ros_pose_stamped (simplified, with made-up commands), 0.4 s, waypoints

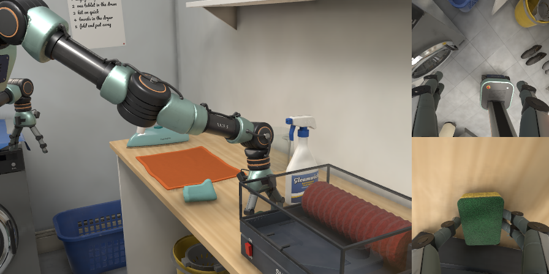R 306 -738 825, -8 -13 -99, 89 -45 -1, 69, tips 0 -43 146, 12 43 147, -12 43 147. L 544 237 888, 0 0 -100, 0 -100 0, 126, tips 0 75 145, 12 -74 147, -12 -74 147. Camera -739 -962 1352, 91 33 -26, 34 -94 -3
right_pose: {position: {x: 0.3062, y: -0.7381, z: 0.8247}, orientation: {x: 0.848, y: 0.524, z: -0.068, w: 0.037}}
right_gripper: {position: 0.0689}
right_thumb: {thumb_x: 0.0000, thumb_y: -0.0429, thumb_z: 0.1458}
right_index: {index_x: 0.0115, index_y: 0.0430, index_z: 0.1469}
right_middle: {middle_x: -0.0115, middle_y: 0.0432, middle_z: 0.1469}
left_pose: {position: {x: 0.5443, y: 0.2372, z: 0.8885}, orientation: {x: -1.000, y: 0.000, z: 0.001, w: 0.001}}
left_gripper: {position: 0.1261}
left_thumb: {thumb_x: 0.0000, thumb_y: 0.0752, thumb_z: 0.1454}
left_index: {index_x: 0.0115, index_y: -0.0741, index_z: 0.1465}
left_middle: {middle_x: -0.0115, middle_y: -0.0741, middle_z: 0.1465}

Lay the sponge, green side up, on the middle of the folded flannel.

right_gripper: {position: 0.0504}
right_thumb: {thumb_x: 0.0000, thumb_y: -0.0312, thumb_z: 0.1449}
right_index: {index_x: 0.0115, index_y: 0.0326, index_z: 0.1460}
right_middle: {middle_x: -0.0115, middle_y: 0.0320, middle_z: 0.1460}
left_pose: {position: {x: 0.5442, y: 0.2370, z: 0.8886}, orientation: {x: -1.000, y: 0.000, z: 0.001, w: 0.000}}
